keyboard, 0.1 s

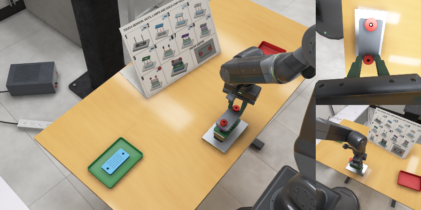R 273 963 716, 0 100 -1, -85 0 52, 32. Base. Camera 1863, 0 80 60, 100 0 0

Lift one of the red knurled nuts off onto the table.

> a1 e13
